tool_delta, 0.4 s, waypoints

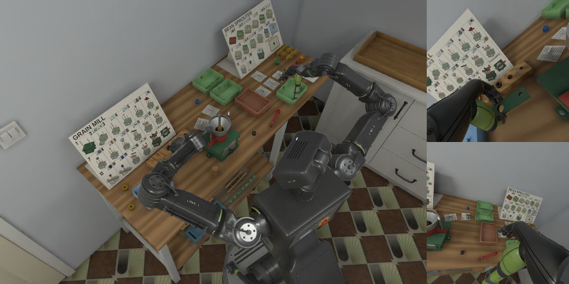R 309 971 987, -23 97 -10, -39 0 92, 96, tips 15 -12 123, 21 106 124, 4 106 125, -13 107 122, -28 104 102. L -150 1199 800, 0 100 -1, 74 -1 -67, 23, tips 15 -28 124, 24 -65 125, 6 -65 125, -10 -43 56, -22 -42 51. Base. Camera 1287, -1 81 59, 100 1 0

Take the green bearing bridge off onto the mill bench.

R500500500500500500500 L492497544500500500485t501480494i498511497m500510496r500500500l500500500 B500500500
